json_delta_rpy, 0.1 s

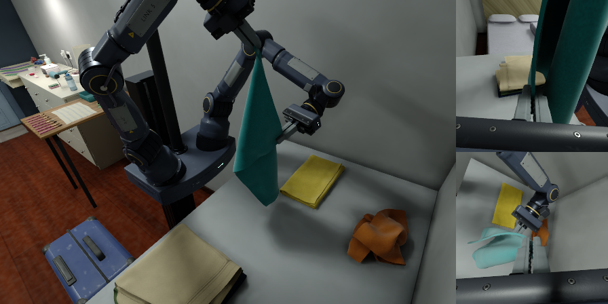R 425 -14 1460, 33 55 -77, 81 25 53, 3. L 485 18 1190, -30 -88 -38, -95 33 0, 3. Base. Camera 798 -542 1600, -56 59 -58, 76 64 -8

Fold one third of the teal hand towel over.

{"right": {"grip": 0.05}, "left": {"position": {"x": -1.3, "y": 0.3, "z": 0.1}, "grip": 0.00}}
